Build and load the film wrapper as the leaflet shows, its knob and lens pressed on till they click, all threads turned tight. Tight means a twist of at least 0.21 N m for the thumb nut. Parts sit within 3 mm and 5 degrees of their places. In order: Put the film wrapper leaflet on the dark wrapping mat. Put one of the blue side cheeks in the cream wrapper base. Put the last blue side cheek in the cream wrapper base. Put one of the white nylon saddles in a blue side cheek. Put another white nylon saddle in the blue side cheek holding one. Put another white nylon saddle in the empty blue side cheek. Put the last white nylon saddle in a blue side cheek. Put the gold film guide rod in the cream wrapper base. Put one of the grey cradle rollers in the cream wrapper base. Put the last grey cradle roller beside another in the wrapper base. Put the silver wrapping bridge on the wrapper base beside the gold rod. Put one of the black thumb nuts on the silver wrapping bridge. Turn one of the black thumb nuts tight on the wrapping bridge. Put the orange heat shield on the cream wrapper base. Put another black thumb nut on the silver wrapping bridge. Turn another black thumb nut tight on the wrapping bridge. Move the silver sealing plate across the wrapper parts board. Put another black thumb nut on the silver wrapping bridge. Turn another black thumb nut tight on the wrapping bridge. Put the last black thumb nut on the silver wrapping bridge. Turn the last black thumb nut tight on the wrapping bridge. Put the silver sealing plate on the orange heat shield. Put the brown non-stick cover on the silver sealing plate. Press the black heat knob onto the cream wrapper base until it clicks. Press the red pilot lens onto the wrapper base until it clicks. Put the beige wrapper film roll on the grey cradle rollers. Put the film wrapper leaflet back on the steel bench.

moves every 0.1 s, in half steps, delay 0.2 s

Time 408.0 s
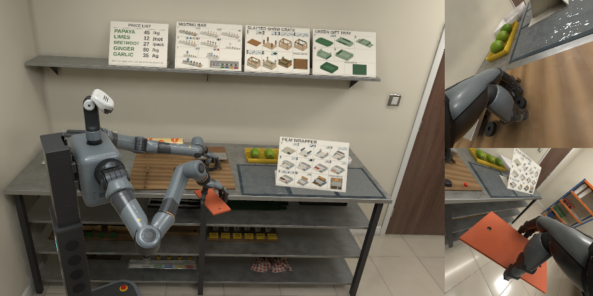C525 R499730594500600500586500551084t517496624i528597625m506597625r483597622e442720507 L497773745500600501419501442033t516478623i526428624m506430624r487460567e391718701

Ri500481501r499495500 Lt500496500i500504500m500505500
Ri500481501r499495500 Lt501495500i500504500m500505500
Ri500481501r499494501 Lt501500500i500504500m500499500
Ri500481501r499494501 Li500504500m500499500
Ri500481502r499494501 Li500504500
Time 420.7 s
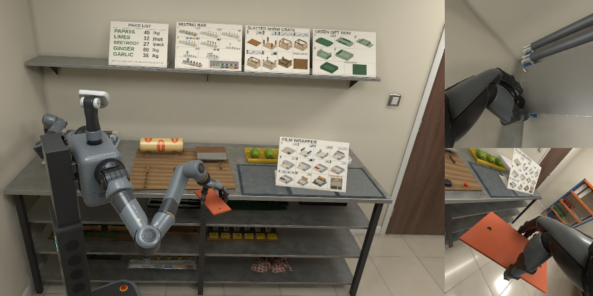C525 R499730594500600500586500551084t516497624i528597625m506598625r483598622e442720507 L235756776500600501556500417039t517481623i526426625m506425625r487460565e275715669

Ri501481501m499489500r498495500
Ri501481502m499489500r498496500
Ri501481502m499489500r498496500 L500498500500494500500
Ri501481502m499489500r498495501 L500498500500470500500
Rt502534500i501480501m499489500r498494501 L498500502502452502500
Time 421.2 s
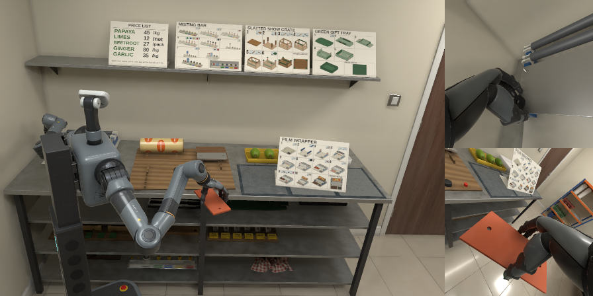C525 R499730594500600500586500551084t517497624i528597625m506598625r483598621e442720507 L234756776500600501556500417039t517481623i526426625m506425625r487460566e275715669

Ri501480501m499489500r498494501 L494498504504466504500
Ri501480501m499489500r498495501 L490498505504488506500
Rt501534500i501481501m499489500r498495501 L486498503502498506500
Ri501481502m499489500r498495501 L486498501502500506500
Ri501481502m499489500r498495500 L480498495
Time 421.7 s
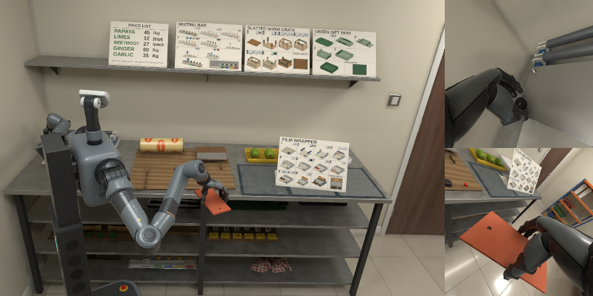C525 R499730594500600500586500551084t517497624i528597625m506598625r483598622e442720507 L233756776497600503575504434039t517481623i526426625m506425625r487460566e277717671

Ri501481502m499489500r498496500 L469500492t499497500
Ri501480501m499489500r498495500 L460500498
Ri501480501m499489500r498494501 L459500510t499493500
Ri501480501m499489500r498494501 L472502530t500491499
Ri501481501m499489500r498494501 L488502541t501492499
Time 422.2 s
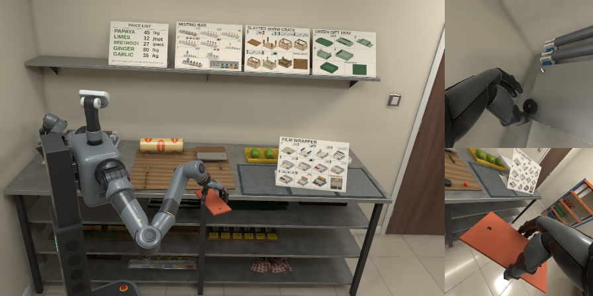C525 R500730594500600500586500551084t517497624i528597625m506598625r483598621e442720507 L226755776495600504574506434044t516486624i526426625m506425625r487460566e277716672

Ri501481502m499489500r498495501 L510500539t501495499
Ri501481502m499489500r498495501 L528498532t502498500
Ri501481502m499489500r498495501 L537498514t501501501
Ri501480501m499489500r498495501 L540500498t502504501
Ri501480501m499489500r498495501 L531502480t500506501
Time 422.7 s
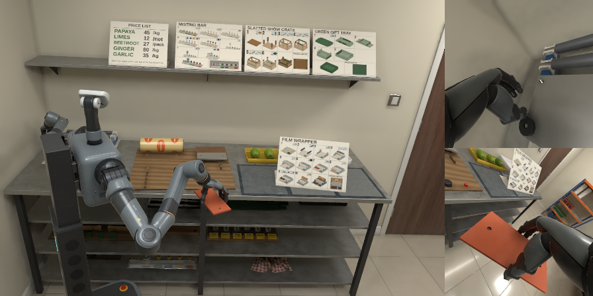C525 R499730594500600500586500551084t517497624i528597625m506598625r483598622e442720507 L227755785495600504574506433034t516476623i526426625m506425625r487460566e280713682

Ri501480501m499489500r498495500 L520504469t500509501
Ri501481501m499489500r498496500 L504502462t498510501
Ri501481502m499489500r498495500 L490502463t497509501
R498498500i501481502m499489500r498494501 L474502467t495507500
Ri501481502m499489500r498494501 L463502478
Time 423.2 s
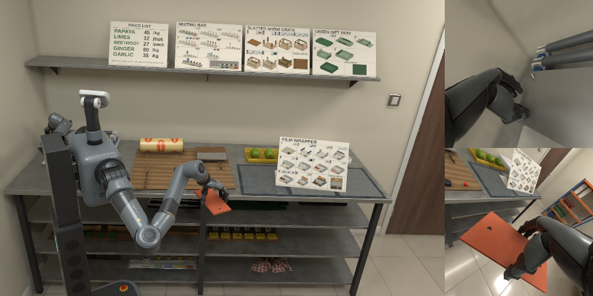C525 R500730594500600500586500551084t517497624i528597625m506598625r483598621e442720506 L233755779495600504574507433039t520481624i526426625m506425625r487460566e278717674

Ri501480501m499489500r498494501 L458502494t496499499
Ri501480501m499489500r498495501 L461500512t497496499
R500500500i501480501m499489500r498495501 L478500529t500495500
Ri501481501m499489500r498495501 L492500539t502496500
Ri501481502m499489500r498495501 L510498537t503496500
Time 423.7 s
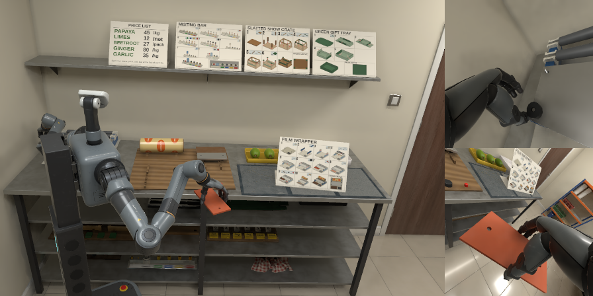C525 R499730594500600500586500551084t517497624i528597625m506598625r483598622e443720507 L223756777495600504575506434043t514485623i526426625m506425625r487460566e277715674

R500498498i501481502m499489500r498495500 L528498533t504496500
Ri501481502m499489500r498495500 L541500520502500500500t505499501
R502500500i501480501m499489500r498495500 L544502504t505503501e495510480
Ri501480501m499489500r498494501 L537502482t503506501
Ri501480501m499489500r498494501 L522502467t501507501
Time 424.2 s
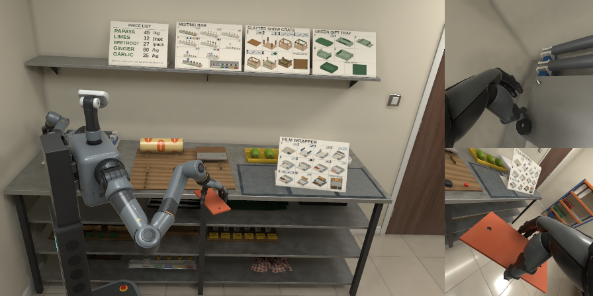C525 R499730594500600500586500551084t517497624i528597625m506598625r483598621e442720507 L229755785495600504574506433033t517475623i526426625m506425625r487460566e280714681

R498498500i501481501m499489500r498494501 L502500462t499503500
Ri501481502m499489500r498495501 L488502465t497502500
R500498502i501481502m499489500r498495501 L474500471
R500498502i501481502m499489500r498495501 L465500480t495499500
Ri501480501m499489500r498495501 L458502495t495496499
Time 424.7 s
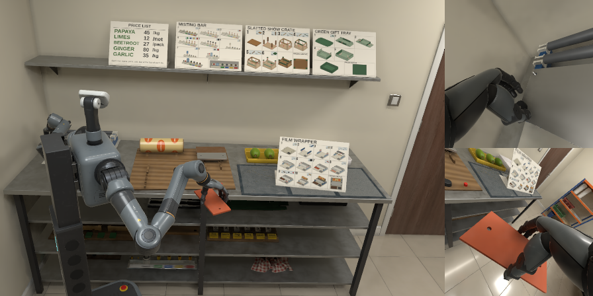C525 R499730594500600500586500551084t517497624i528597625m506598625r483598622e442720506 L232755777495600505574507433042t520484624i526426625m506425625r487460566e277717672

Ri501480501m499489500r498495501 L459500510t497494499
Ri501480501m499489500r498495501 L472502530t499493499
Ri501481501m499489500r498495500 L490502541t501497500
R502500498i501481502m499489500r498496500 L512498539t502499500
Ri501481502m499489500r498496500 L528496530t502501501
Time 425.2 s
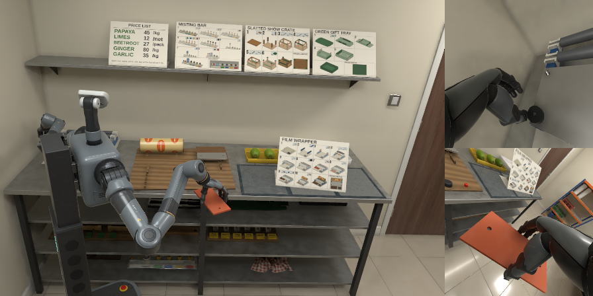C525 R499730594500600500586500551084t516497624i528597625m506598625r483598622e443720507 L223756779496600504574506433039t515481623i526426625m506425625r487460566e277714676

R500500498i501481502m499489500r498494501 L539498516t504503501
R500500498i501480501m499489500r498494501 L544502502
Ri501480501m499489500r498494501 L537504484t503508501
Ri501480501m499489500r498495501 L524504469t501510501
R500498500i501481501m499489500r498495501 L504500460t499509501
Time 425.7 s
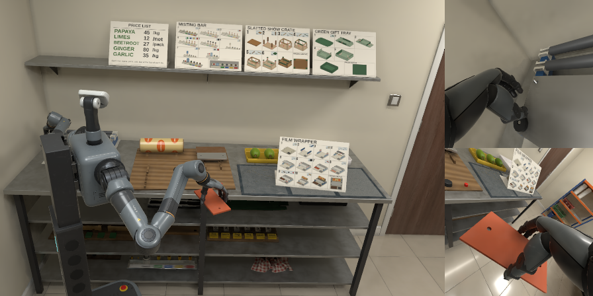C525 R499730594500600500586500551084t516497624i528597625m506598625r483598622e442720507 L231755784495600505574507433033t519475623i526426625m506425625r487460566e279715680

Ri501481502m499489500r498495501 L490500463t498506500
Ri501481502m499489500r498495500 L476502471t497503500
R500500502i501481502m499489500r498495500 L467502484t497500499e491488490
Rt502534500i501480501m499489500r498495500 L462500496t497497500
Ri501480501m499489500r498494501 L465498512t498495500
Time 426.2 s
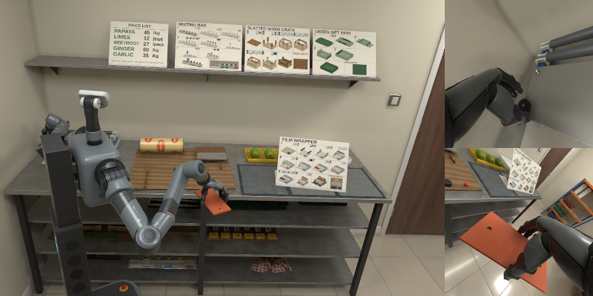C525 R499730594500600500586500551084t517497624i528597625m506598625r483598622e442720507 L230756776495600505574507433045t518487624i526426625m506425625r487460566e277717671

R498498500i501480501m499489500r498494501 L478500529t499494500
Ri501481501m499489500r498494501 L492502541t501495500
Ri501481502m499489500r498494501 L510500539t502496499
Ri501481502m499489500r498494501 L528498532t504496500
R502500500i501481502m499489500r498495501 L539500518t505499500
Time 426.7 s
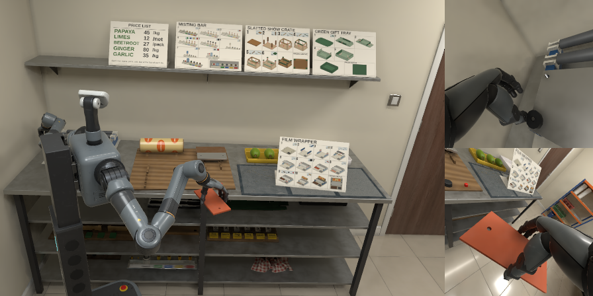C525 R499730594500600500586500551084t517497624i528597625m506598625r483598621e443720507 L223756781496600504574506433040t513482624i526426625m506425625r487460566e278713678

R502500498i501480501m499489500r498495501 L544502504
Ri501480501m499489500r498495501 L539502484t503506501
Ri501480501m499489500r498495501 L524502469t501508501
R500498500i501481502m499489500r498495500 L504500462t499505500
Ri501481502m499489500r498495500 L488502465t498505500
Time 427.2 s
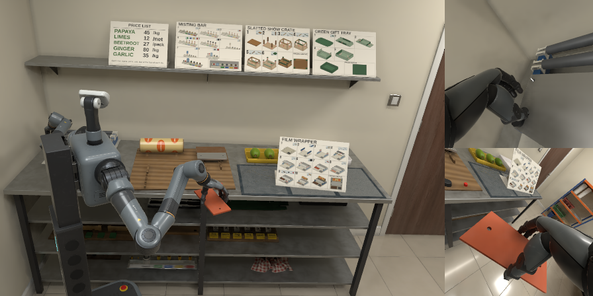C525 R499730594500600500586500551084t517497624i528597625m506598625r483598622e442721506 L233756783495600505574507433036t519478623i526426625m506425625r487460566e279715678

Ri501481502m499489500r498495500 L474502469t496503500
R498498502i501480501m499489500r498494501 L465502478t495500500
Ri501480501m499489500r498494501 L457502493t495497500
Ri501480501m499489500r498494501 L461500510t496494500
Ri501481501m499489500r498495501 L474502530t499494500
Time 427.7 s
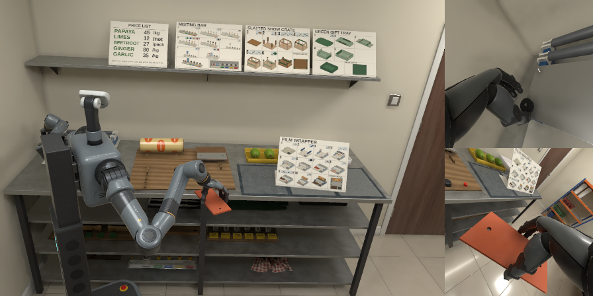C525 R500730594500600500586500551084t517497624i528597625m506598625r483598621e443720507 L228756775495600504574506433045t517487624i526426625m506425625r487460566e277717671

R500500498i501481502m499489500r498495501 L492502541t501497500
Ri501481502m499489500r498495501 L512498539t502499500
Ri501481502m499489500r498495501 L528496532
Ri501480501m499489500r498495501 L541498520t504502500
R502500500i501480501m498489500r498495501 L546500503
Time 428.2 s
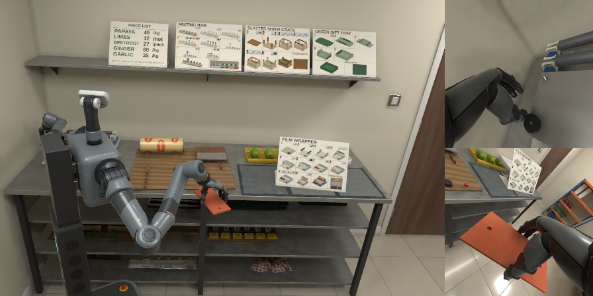C525 R499730594500600500586500551084t517497624i528597625m506598625r483598622e443720507 L224756783495600504574506433036t514478623i526426625m506425625r487460566e279714680

R502500498i501480501m498489500r498495500 L539502482t503508501e490512466
Ri501481502m498489500r498496500 L522502471t501509501e488508461
R498498500i501481502m498489500r498496500 L507500476t500504500
Ri501481502m498489500r498494501 Lt498502500
R500498502i501480501m498489500r498494501
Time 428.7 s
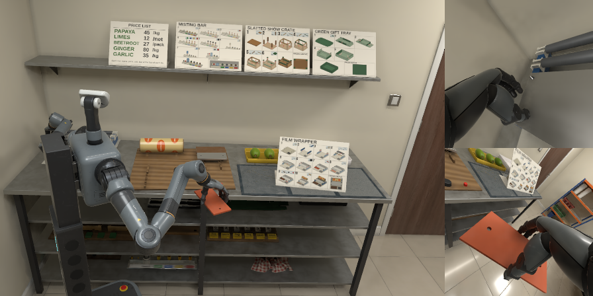C525 R499730593500600500586500551084t517497624i528597625m506598625r483598621e442720506 L233756781495600505574507433040t519482624i526426625m506425625r487460566e278716676

Ri501480501m498489500r498494501 L498502502t498499500
R500500500i501480501m498489500r498495501 Lt498499500
Ri501481501m498489500r498495501 L498500494t498498500
Ri501481502m498489500r498495501 L493500482t498497500
Ri501481502m498489500r498495500 L486502473
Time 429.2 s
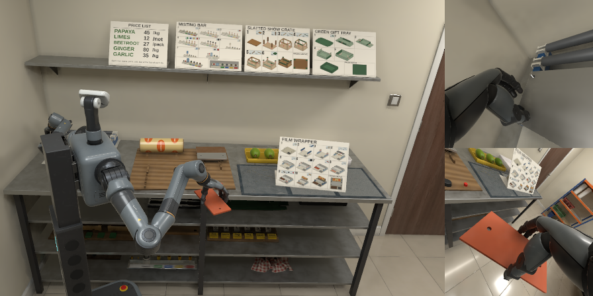C525 R499730594500600500586500551084t517497624i528597625m506598625r483598622e442720507 L233756781495600505574506433042t518484624i526426625m506425625r487460566e278716675

Ri501481502m498489500r498495500 L474502471t497497500
Ri501480501m498489500r498495500 L465500478t496496499
Ri501480501m498489500r498494501 L460502494t496494499
Rt503534500i501480501m498489500r498494501 L461502512t498493499
Ri501481502m498489500r498494501 L476502531
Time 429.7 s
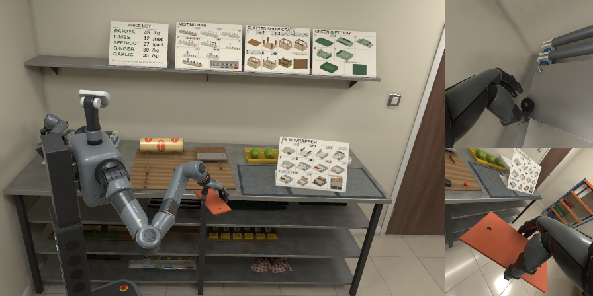C525 R500731594500600500586500551084t517497624i528597625m506598625r483598621e442720507 L228756775495600504574506433042t516484624i526426625m506425625r487460566e277716671

Ri501481502m498489500r498494501 L492500540t502500500
Ri501481502m498489500r498495501 L510498537t502502500
R502500496t501534500i501480501m498489500r498495501 L528498531
Ri501480501m498489500r498495501 L539500516t503504501
Ri501480501m498489500r498495500 L542502500t503506501
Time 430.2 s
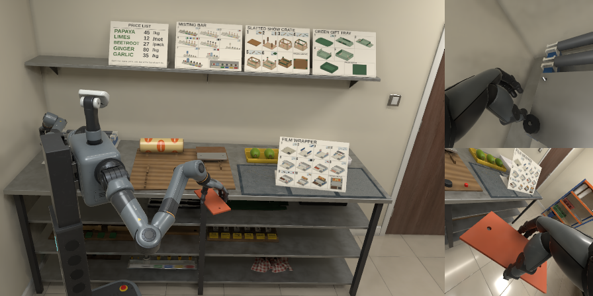C525 R499730594500600500586500551084t517497624i528597625m506598625r483598622e442720507 L224756783495600504574506433035t515477623i526426625m506425625r487460566e279713680

Ri502481501m498489500r498495500 L535502482t502508501
Ri502481502m498489500r498495500 L522502467t500509501
R498498500i502481502m498489500r498494501 L504502460t499508501
Ri502481502m498489500r498494501 L490500465t499504501
Ri502480501m498489500r498494501 L476502471t497502500
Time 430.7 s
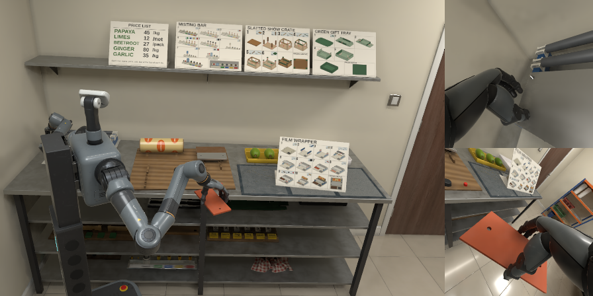C525 R500731594500600500586500551084t517497624i528597625m506598625r483598621e442720506 L233756781495600505574507433040t519482624i526426625m506425625r487460566e279716676

R500498502i502480501m498489500r498494501 L467502482t498499500
Ri502480501m498489500r498494501 L462502496t498496500
Ri502481502m498489500r498495501 L467500514t499496500
Ri502481502m498489500r498495501 L478500529t499495499
R500500500i502481502m498489500r498495501 L490500541t500495499
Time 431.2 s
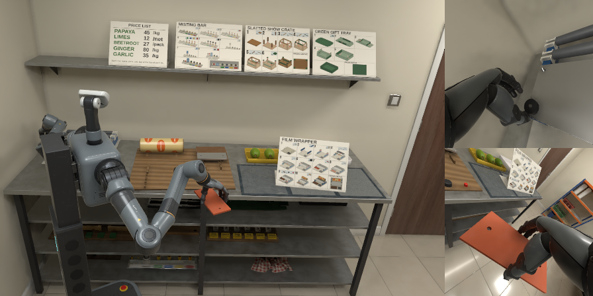C525 R499730594500600500586500551084t517497624i528597625m506597625r483597622e442720507 L225756776495600504574506433044t516486624i526426625m506425625r487460566e277716672

Ri502480501m498489500r498495501 L510500541t502494499
Ri502480501m498489500r498495500 L528500534t503496500e507494522
Ri502480501m498489500r498495500 L541500518t505499500
R502500498i502481502m498489500r498495500 L544500502t505503501
Ri502481502m498489500r498494501 L537502482t503507501
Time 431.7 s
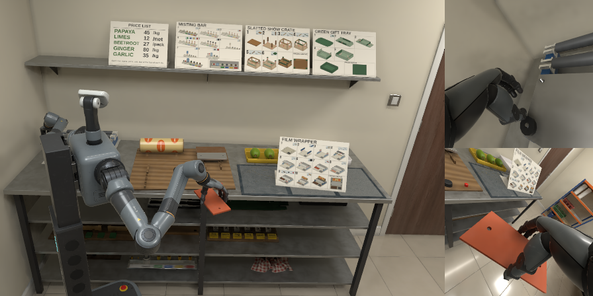C525 R499730594500600500586500551084t517497624i528597625m506598625r483598622e442720507 L226756784495600504574506433033t514475622i526426625m506425625r487460566e280713681

Ri502481502m498489500r498494501 L522502469t501508501
R498498500i502480501m498489500r498494501 L502500464t499504500
Ri502480501m498489500r498495501 L492502464498500498500t497504500
R498498502i502480501m498489500r498495501 L496504474494500492500
Ri502481501m498489500r498495501 L503506484489500489500t495501500
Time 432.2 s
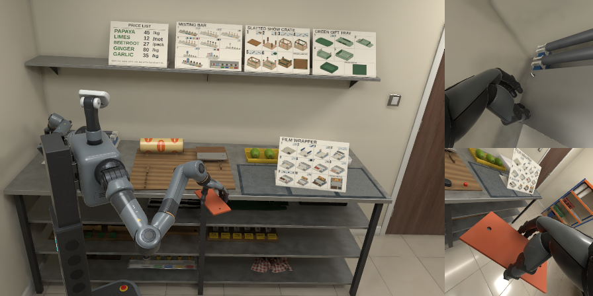C525 R499730594500600500586500551084t517497624i528597625m506598625r483598622e442720506 L233756779495600505574507433039t521481623i526426625m506425625r487460566e278717674

Ri502481502m498489500r498495501 L506502494494500492500t498499500
Ri502481502m498489500r498495501
R502500498i502481502m498489500r498495500 L504500502
Rt501533500i502480501m498489500r498496500
Ri502480501m498489500r498495500 L500500502
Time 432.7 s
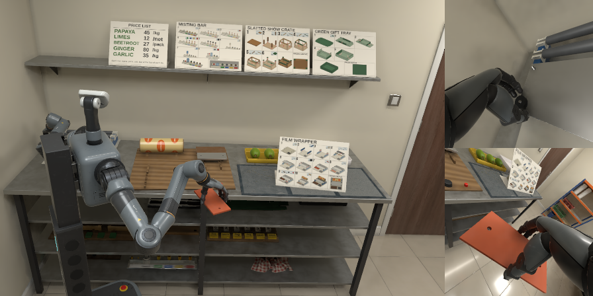C525 R499730594500600500586500551084t517497624i528597625m506598625r483598622e443720507 L233757775501600500575500434040t516482623i526426625m506425625r487460566e277716672

Ri502480501m498489500r498494501
Ri502481502m498489500r498494501 Lt500497500i500503500m500504500
Ri502481502m498489500r498494501 Lt500495500i500504500m500505500
Ri502481502m498490500r498495501 Li500504500m500505500
Ri502481501m498489500r498495501 Lt500496500i500504500m500505500
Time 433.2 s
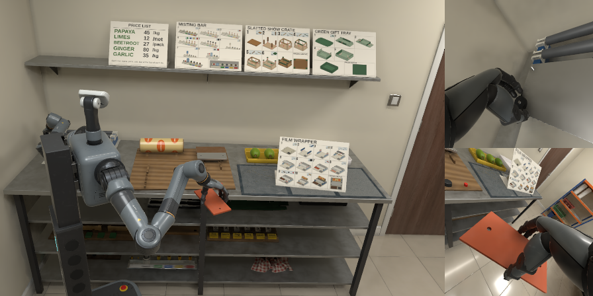C525 R499730594500600500586500551084t516496624i528597625m506597625r483598622e442720507 L233757776501600500575500434037t516481623i526427625m506427625r487460566e277716672

Ri502481501m498489500r498495501 Lt500496500i500504500m500505500
Ri502481501m498489500r498495501 Lt500496500i500504500m500506500
Ri502481502m498490500r498495500 Lt500501500i500505500m500506500
Ri502481502m498489500r498495500 L500500500i500504500m500506500
R498498500i502481502m498489500r498495500 Li500505500m500500499
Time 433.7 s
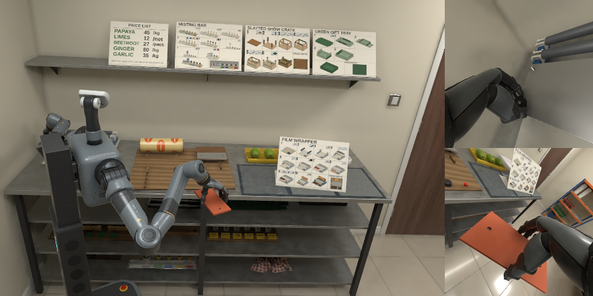C525 R499730594500600500586500551084t516496624i528597625m506597625r483598622e442720507 L234757776501600500575500433025t516476624i525433625m506435625r487460566e277716672

Ri502481501m498489500r498494501 Li500505500m500500499
Ri502481501m498489500r498494501 Li500503500
Ri502481501m498489500r498494501 Lt501487498i500505499m500508498r500500499
Rt502534501i502481502m498490500r498495501 Lt502476494i499510496m500513495r500500497
Ri502481502m498490500r498495501 Lt503470490i499514494m500516493
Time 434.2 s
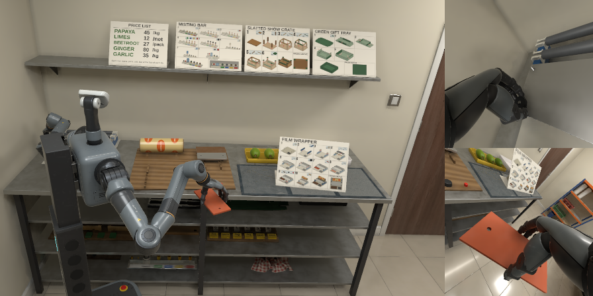C525 R499730594500600500586500551084t516496624i528597625m506597625r483598622e442720507 L233757776500600500575500433023t516476623i525437625m506436625r487460566e277716672

Ri502481502m498489500r498495501 Lt503475492i499512495m500514494r500500497
Ri502481501m498489500r497495501 Lt502481495i499509497m500511496r500500497
Ri502481501m498489500r497495501
Ri502481501m498489500r497495500 Lr500500497
Rt503534500i502481501m498490500r497496500 Lt502481494m500512495r500500497
Ri502481502m498490500r497496500 L500500500500504500500
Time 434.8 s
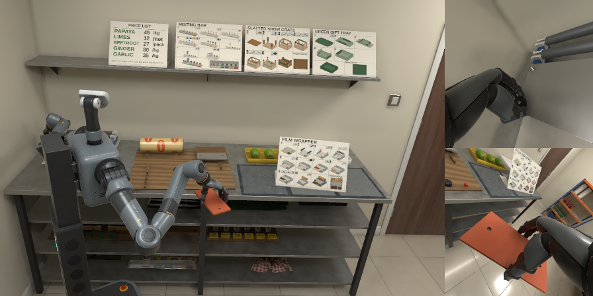C525 R499730594500600500586500551084t516496624i528597625m506597625r483598622e442720507 L234757776501600500575500433020t516474623i525438624m506437625r487460561e277716672

Ri502481502m498490500r497494501 L500500500500522500500r500499498
Ri502481502m498489500r498494501 L500500500500538500500
Ri502480501m498489500r498494501 L500500500500544500500
Ri502480501m498489500r497495501 L502500500500546500500r500499499
Ri502480501m498489500r497495501 L502500500500548500500
